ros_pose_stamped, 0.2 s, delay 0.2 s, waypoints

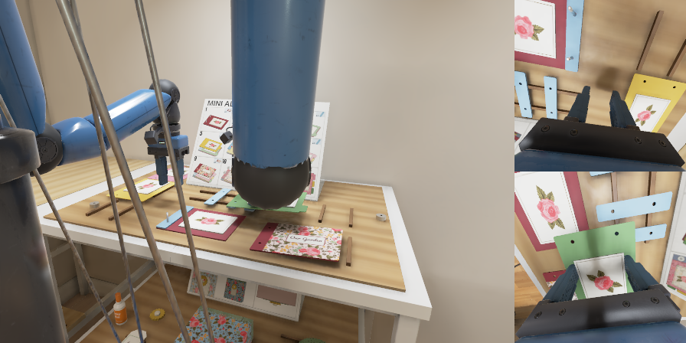R 408 -102 68, 0 -5 -100, 100 1 0, 84. L 419 153 69, 0 -1 -100, 1 100 -1, 38. Base. Camera -222 -291 316, 92 29 -28, 30 -95 1
right_pose: {position: {x: 0.4084, y: -0.1020, z: 0.0683}, orientation: {x: 0.703, y: 0.711, z: -0.016, w: 0.019}}
right_gripper: {position: 0.0837}
left_pose: {position: {x: 0.4190, y: 0.1528, z: 0.0686}, orientation: {x: -0.003, y: -1.000, z: 0.003, w: 0.001}}
left_gripper: {position: 0.0377}
base: {forward: 0.0000, left: 0.0000, turn_left: 0.000}

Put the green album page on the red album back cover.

right_pose: {position: {x: 0.3620, y: -0.0223, z: 0.0683}, orientation: {x: 0.699, y: 0.715, z: -0.021, w: 0.023}}
right_gripper: {position: 0.0737}
left_pose: {position: {x: 0.4574, y: 0.1839, z: 0.0686}, orientation: {x: 0.001, y: -1.000, z: 0.000, w: 0.000}}
base: {forward: 0.0004, left: -0.0001, turn_left: 0.000}
